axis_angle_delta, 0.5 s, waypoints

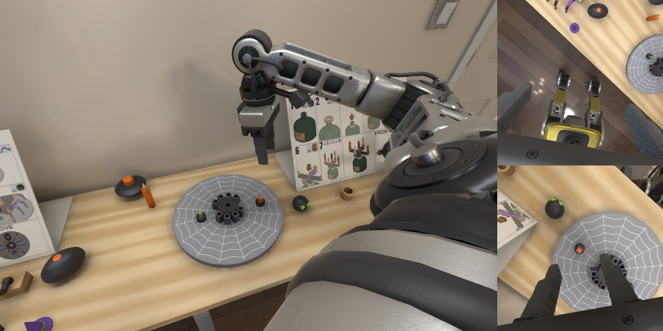R 346 -400 994, -16 -6 -99, -38 93 1, 47. L 399 64 1298, 0 0 -100, 0 -100 0, 110. Base. Head -48 41. Camera 96 -63 1318, 50 -56 -66, -74 -67 0

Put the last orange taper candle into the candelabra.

right position: 15.4 12.3 -4.3; rotation: 0.17 -0.43 0.88 12.5
left position: 0.0 0.0 0.0
base: 0.0 0.0 0.0
